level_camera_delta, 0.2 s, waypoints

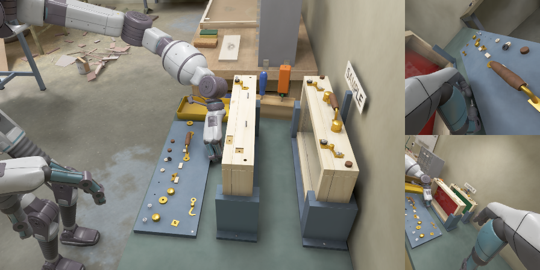R -281 437 360, 27 96 11, 90 -29 33, 119, tips 21 -14 152, 30 130 154, 6 130 155. L 8 798 894, 19 98 -3, 14 0 99, 17, tips 24 -32 133, 25 -84 135, 9 -54 93. Base. Camera 783, -4 62 79, 100 6 0

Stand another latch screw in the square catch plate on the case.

R500500500t500500500 L501500502500500500494t500495500i501505500m499500500 B500500500
